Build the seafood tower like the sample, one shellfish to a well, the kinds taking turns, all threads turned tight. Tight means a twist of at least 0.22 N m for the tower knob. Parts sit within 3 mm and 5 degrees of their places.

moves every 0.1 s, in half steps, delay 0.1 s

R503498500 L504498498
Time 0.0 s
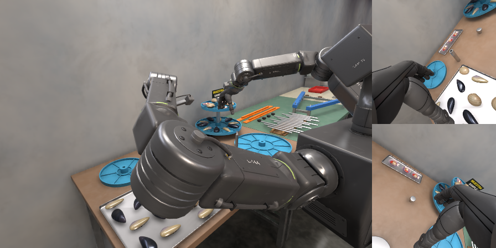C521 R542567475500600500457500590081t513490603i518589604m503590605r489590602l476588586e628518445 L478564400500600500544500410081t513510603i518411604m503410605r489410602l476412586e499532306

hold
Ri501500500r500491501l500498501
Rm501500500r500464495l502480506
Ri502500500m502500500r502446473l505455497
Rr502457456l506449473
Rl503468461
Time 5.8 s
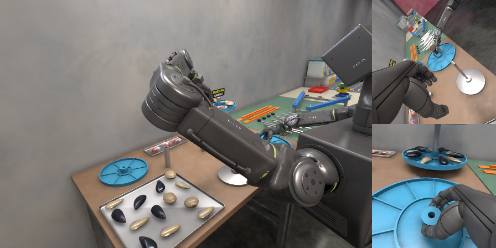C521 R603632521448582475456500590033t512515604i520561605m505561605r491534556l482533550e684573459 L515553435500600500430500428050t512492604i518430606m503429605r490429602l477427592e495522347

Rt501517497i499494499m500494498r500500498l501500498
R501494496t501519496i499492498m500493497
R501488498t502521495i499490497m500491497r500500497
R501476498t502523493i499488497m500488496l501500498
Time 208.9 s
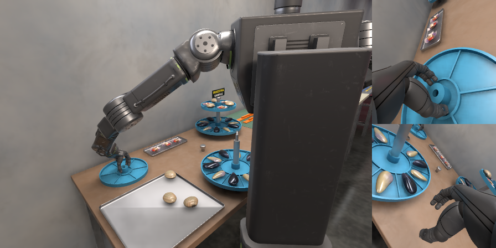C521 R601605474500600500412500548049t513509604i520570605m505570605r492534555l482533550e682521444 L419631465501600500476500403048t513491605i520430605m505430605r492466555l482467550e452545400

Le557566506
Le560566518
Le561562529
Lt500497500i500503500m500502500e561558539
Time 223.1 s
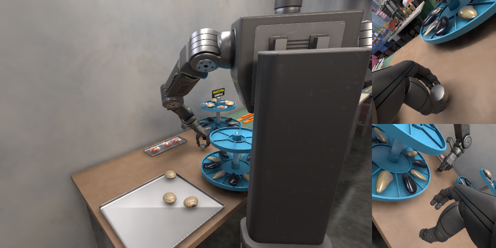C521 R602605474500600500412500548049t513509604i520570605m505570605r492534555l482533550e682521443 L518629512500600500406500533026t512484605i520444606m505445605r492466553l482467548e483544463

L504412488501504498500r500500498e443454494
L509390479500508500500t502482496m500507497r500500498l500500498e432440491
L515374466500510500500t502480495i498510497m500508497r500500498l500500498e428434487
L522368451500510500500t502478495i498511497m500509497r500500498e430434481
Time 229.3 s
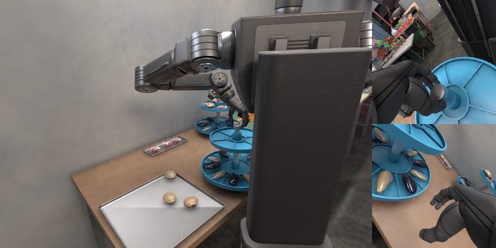C521 R602605474500600500412500548049t513509604i520570605m505570605r492534555l482533550e682521444 L551576450502600498417503555026t513483604i521444605m506445605r492464547l482465543e460526456

hold
L500500497501516498500t502489498i499507498m500505498
L498500499501536498500t500499500i500500501m500501500
L498500499501574498500i500501500
L500500497503610497500t499499500i500501500m500501500e576486578
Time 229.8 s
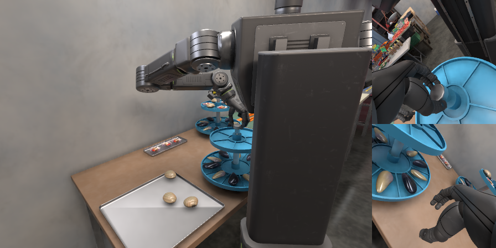C521 R602605474500600500412500548049t513509604i520570605m505570605r492534555l482533550e682521444 L551576450502600498423503563028t513484604i521443606m506444606r492464547l482465543e461526457

L500500497503636497500e606452604
L501498498503648497500e628416618
L500498500503650497500i499503499e648388613
L497498500504652498500t500498499m500502499e663372597
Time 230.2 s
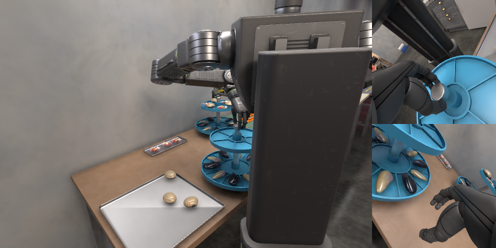C521 R602605474500600500412500548049t513509604i520570605m505570605r492534555l482533550e682521444 L551576450503600498482502598029t513484604i521442606m506444606r492464547l482465543e474522470

Re499500502 L497498500504652498500t500498500i499505499e679360574
L494498501504652498500t500497500i499505499r500502508l501502507e690352549
L495498503504652498500e695356520
L493500505504652498500t500492499i499509498m500505499r500501505l500501505e688374494
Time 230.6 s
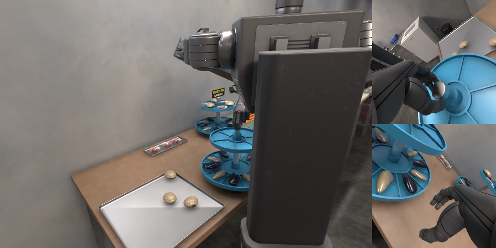C521 R602605473500600500412500548049t513509604i520570605m505570605r492534555l482533550e682521444 L552576449503600498559500581027t513482604i520440606m505445605r492465551l482467546e500502484

L495500506504654498500t501487497i499512497m500508497r500500499l500499499
L498500506504654498500l500500498e619460481
L501500506504654498500t503491498i499511497m500508497r500500498l501500498
L502500504505648497500t503494499i499507498m500506498l500500499e586476477
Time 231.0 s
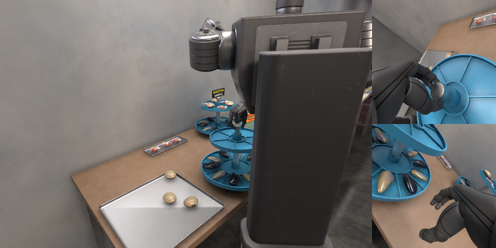C521 R602605473500600500412500548049t513509604i520570605m505570605r492534555l482533550e682521444 L550576449502600497599499513025t510479604i521440606m505443606r492466552l482467547e525486483

L503500505504624495500t502498500i500502500m500502500l500499500
L506500502503590497500t501500500i500499500m500499500r500500501l500500501
L507500501501540498500t502500500i500497500m500499500
L506502499501492498500t502501500i500497500m500499499
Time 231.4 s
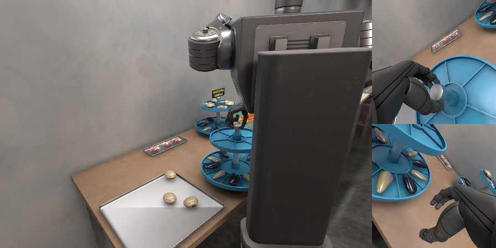C521 R601605474500600500412500548049t513509604i520570605m505570605r492534555l482533550e682521444 L550576450501600498587498451029t509481604i521440606m505441606r492466552l482466547e537483480

L503502497498442499500t501501500i500496500m501500499
L501502496498404499500t501505500i500494500m501496499
L499500494497378500500t501504500i499497500m501496499r500500502l500500501
L498500493496368502500m500497499e437502513
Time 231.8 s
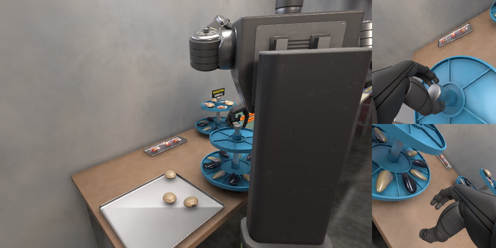C521 R602605474500600500412500548049t513509604i520570605m505570605r492534555l482533550e682521444 L551576450502600498597498478036t511484604i521434606m506436606r492466553l482467548e535484481

L498500496496364502500t501501500i499501499m500499499l500500501e433494510
L500500497499364502500m500501500r500500501l500500501
L501498498499362502500t501500500i500501500
L498498499497364503500e376540510
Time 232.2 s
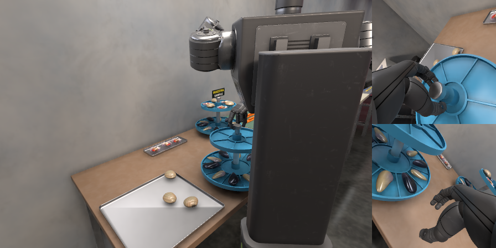C521 R602605474500600500412500548049t513509604i520570605m505570605r492534555l482533550e682521443 L551577450502600498588499548038t512486604i520435605m506435605r492466555l482467549e524485483

L496500499496364502500
L496500499496364502500
L496500499497364503500
L498500499497364503500e365530470
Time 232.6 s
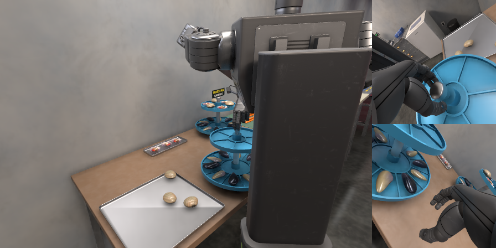C521 R602605474500600500412500548049t513509604i520570605m505570605r492534555l482533550e682521443 L551577450502600498533501595038t512486604i520435606m506435605r492466555l482467549e505490484

L500500497497364503500e361534459
L500500497496364502500e358544446
L497498497496364502500e358546433
L497498497496368502500t500498500i500503500m500503500e369550426
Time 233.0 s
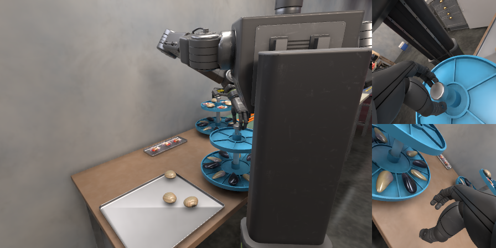C521 R602605474500600500412500548049t513509604i520570605m505570605r492534555l482533550e682521443 L551577450501600499461502592038t512486604i520435606m506435605r492466555l482467549e484494478

L497498497497388500500t500496500i500506500m500505500e397540434
L501498496497418500500t500496500e428536446
L501498496498464499500t500496500i500505500m500505500
L503498497500508500500t501500500i500502500m499500500
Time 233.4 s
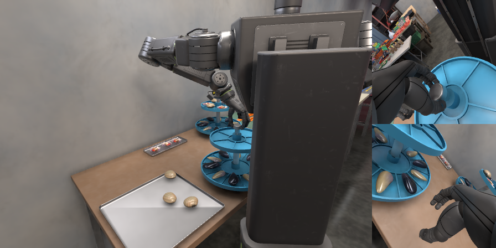C521 R601605474500600500412500548049t513509604i520570605m505570605r492534555l482533550e682521443 L550577450502600498417503556030t512483604i520440606m506440605r492466555l482467549e467501468

L501498498501558498500t502486497i499508498m499506498r500500499
L501500498501596498500t503472491i498514496m499512495r500500497l501500498
L501498498503620497500t503469489i498516495m500513495
L503498497501632496500t502470488i498517494m500513495
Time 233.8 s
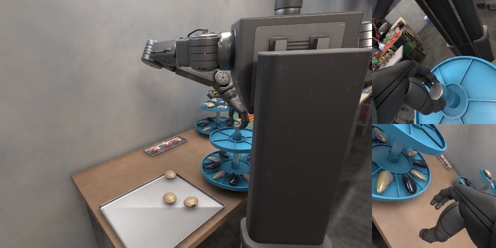C521 R602605474500600500412500548049t513509604i520570605m505570605r492534555l482533550e682521444 L550577450501600498436502577026t513481604i520441606m505443604r492466553l482467548e468504469

L503498497501636496500t502471489m500512495r500500498l500500498e614496562
L503498497503638497500t501474491i498516495m500511496r500500498e630484559
L503498497503638497500t500478493i499513497m500509497r500500498l500500498e651442556
L503498497504640498500t499482495i499511497m500507498r500500498l500499498e665422545
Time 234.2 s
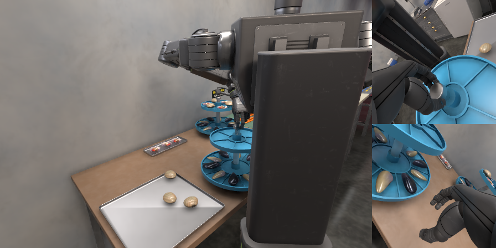C521 R601605474500600500412500548049t513509604i520570605m505570605r492534555l482533550e682521444 L551577450503600498502502600025t514480604i520441605m505443604r492466551l482467546e484504478

L501498498504638498500t499486497i499509498m500505499r500500498e673408528
L501498498503638500500t498490498i499507498m500503499r500500498l500499498e656426514
L500498500504638498500t498493498i499506498m500503499r500499498e653428496
L500498500504638498500t497494499i499506499e638442486
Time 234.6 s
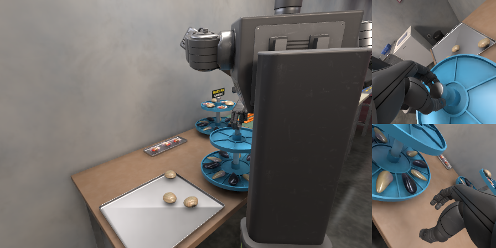C521 R602605474500600500412500548049t513509604i520570605m505570605r492534555l482533550e682521444 L551577450503600498569500572027t514480604i521440606m505441605r492466549l482466544e508493484

L500498500504638498500t498492498i498510498m500505498l500499499e609466486
L500498500504638498500t499484496i498514497m500509497r499499500
L502500501504638498500t501479493i498516495m500512495
L502500501504634498500t501485496i498512497m500509497r500499500e581474476
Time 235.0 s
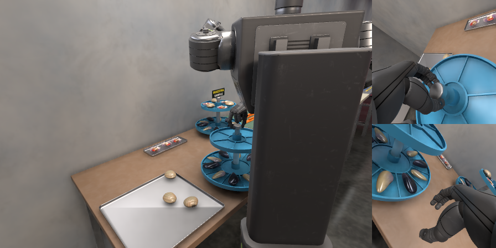C521 R602605473500600500412500548049t513509604i520570605m505570605r492534555l482533550e682521444 L551577450502600497600498508026t511479604i520440606m505441605r492465548l482465543e526486483

L503498500504614498500t501495499i499504499m500503499r501500500
L503498500503586497500t502501500i500498500m500499500
L503498500501554498500t502502500i500498500m500499500r500501500
Lt502503500i500498500m500499500
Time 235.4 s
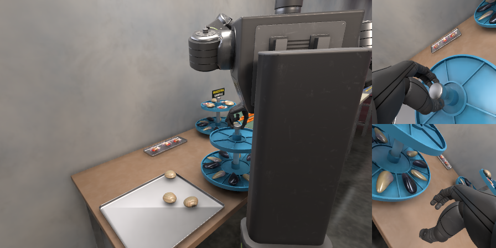C521 R602605473500600500412500548049t513509604i520570605m505570605r492534555l482533550e682521444 L551576450502600498587497451029t511480604i520438605m505439605r492465548l482465543e537483480

Lt501503500i500498500m500499500
Lt500504500i500497500m500498500
hold
Lm501498500
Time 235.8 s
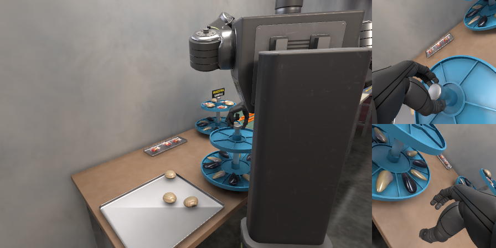C521 R602605474500600500412500548049t513509604i520570605m505570605r492534555l482533550e682521444 L551576450502600498583497444035t512483604i520435605m505436605r492465548l482465543e539482479

Lm500499500
Lm500500499
L496500499m500501500r500500503l500500502
Lt501501500i500501500r500501503l500502504
L496500499r500501506l501502505
Ll500501503
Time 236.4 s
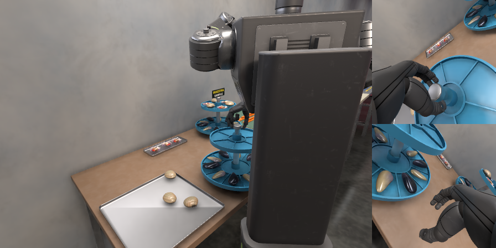C521 R602605474500600500412500548049t513509604i520570605m505570605r492534555l482533550e682521444 L551576450502600498583497444037t512485604i520435605m505436605r492466550l482465545e539482479

L497500497l500500502
L497500497r500500502
Ll500500501
Ll501501502
L497500497500492500500
L497500497500476500500
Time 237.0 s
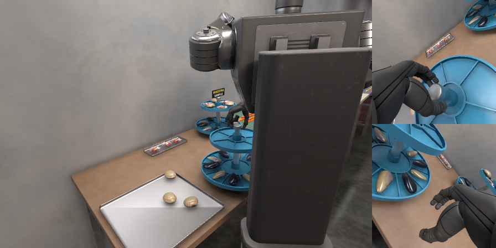C521 R602605474500600500412500548049t513509604i520570605m505570605r492534555l482533550e682521444 L551577450502600498583497444037t513485604i520435605m505436605r492466555l482467549e539482479

L498500499500448500500
L498500499499414502500
L498500499499388502500
L497500497497372503500e430518520
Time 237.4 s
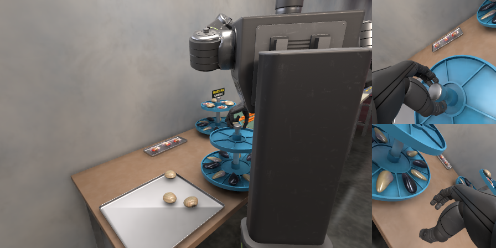C521 R602605474500600500412500548049t513509604i520570605m505570605r492534555l482533550e682521444 L551577450502600498593497463037t513485604i520435605m505436605r492466555l482467550e536483480

L497500497497366503500e425510516
L497500497497364503500
L500500497497364503500e405512512
L498500499496364502500
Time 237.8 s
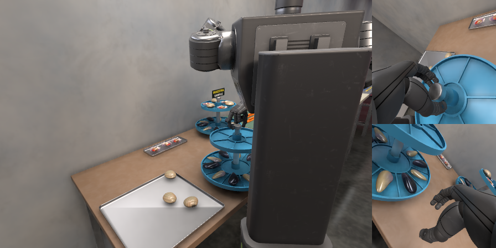C521 R602605474500600500412500548049t513509604i520570605m505570605r492534555l482533550e682521444 L551577450502600498595499532037t513485604i520435605m505436605r492466555l482467550e524486483

L498500499496364502500e374534503
L497500500496364502500
L497500497497364503500
L497498497497364503500
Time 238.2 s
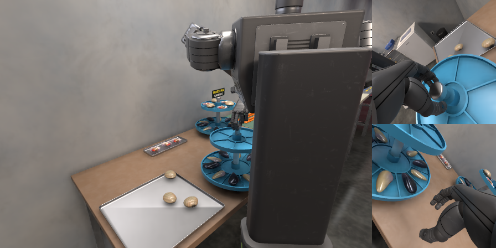C521 R602605474500600500412500548049t513509604i520570605m505570605r492534555l482533550e682521443 L551577450502600498549501587037t513485604i520435605m505436605r492466555l482467550e507490484

L497498497497364503500e365524462
L498498499497364503500e357534450
L498500499496364502500e359542439
L497500497496364502500e365546428
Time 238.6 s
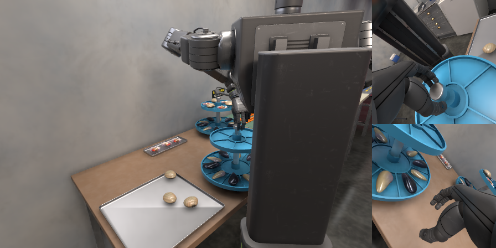C521 R602605474500600500412500548049t513509604i520570605m505570605r492534555l482533550e682521443 L551577450501600499478502598037t513485604i520435605m505436605r492466555l482467550e486494479

L498498496497378500500t500496501i500505500m500505500e385544429
Re497500503 L499496494497402500500e411540438
L501496496t500496500i500506500m500505500
L503498497498486499500i500502500m500501500
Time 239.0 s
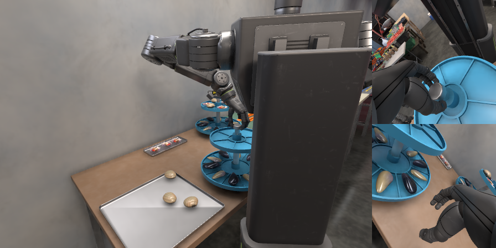C521 R601605474500600500412500548049t513509604i520570605m505570605r492534555l482533550e682521443 L550577450502600498422502563031t513483605i520439605m505439605r492466555l482467550e467500469

L501500498500534500500t501486497i499507499m500506498r500500499l500500499
L501500498501578498500t503472491i498513496m500513495r500500498l500500498
L501500498503610497500t504465485i498517494m499516493r500500497
L503498497503628497500t503469488i498516495m499515494l501500498
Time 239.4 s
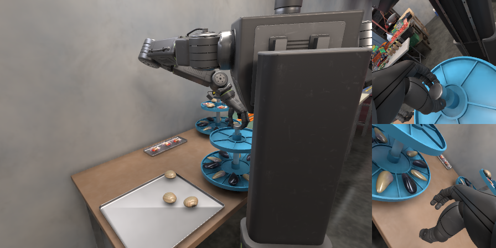C521 R601605474500600500412500548049t513509604i520570605m505570605r492534555l482533550e682521444 L550577450501600498425502566026t513480604i520441606m505441605r492466554l482467549e467503468

L503498497503636497500t502471489i498517495r500500498l501500498e609506563
L503498497503638497500t501473490i498516495m500514495r500500498e620490562
L503498497503638497500t500477493i498513497m501511497r500500498l500500498e635472559
L503498497501638498500t499482495i498510498m501509498r500500498l500500498e653440550
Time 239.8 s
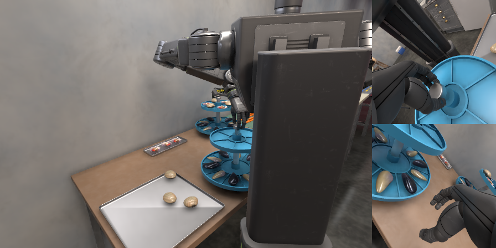C521 R602605474500600500412500548049t513509604i520570605m505570605r492534555l482533550e682521444 L550577450502600499485502599025t514480604i520441605m504442605r492467552l483467547e481504477

L501498498501638498500t499486496i499508498m500507498r500500498e669414537
L501500498503638500500t498489497i499506498m500505498r499500498l500499498e671412521
L500498500504638498500t498492498i499505499m500504498r499499498
L500498497504638498500i499507499m500505498e643436493
